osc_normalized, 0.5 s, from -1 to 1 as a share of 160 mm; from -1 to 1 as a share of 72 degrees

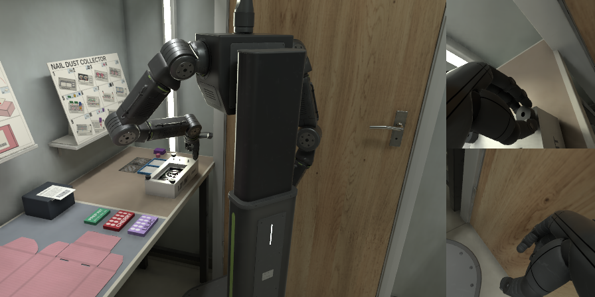R 124 -213 525, -13 22 -97, 89 -41 -22, 22, tips 12 15 104, 13 64 105, 5 37 62, -9 34 55, -18 33 49. L 354 34 836, 0 1 -100, -89 45 0, 13, tips 14 -26 104, 19 -51 105, 5 -52 105, -8 -34 53, -17 -33 48. Base. Camera -882 588 1400, 81 -46 -36, -48 -88 2

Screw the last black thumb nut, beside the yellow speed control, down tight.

[0.000, 0.000, 0.000, 0.000, 0.000, 0.000, 0.44, 0.000, 0.000, 0.000, 0.000, 0.000, 0.000, 0.000, 0.000, 0.000, 0.000, 0.000, 0.000, 0.000, 0.000, 0.000, -0.005, 0.005, -0.006, -0.001, 0.008, -0.728, 1.00, 0.006, -0.052, -0.033, -0.004, 0.023, -0.012, -0.004, 0.026, -0.010, 0.001, 0.001, -0.018, -0.003, -0.001, -0.016, 0.000, 0.000, 0.000]
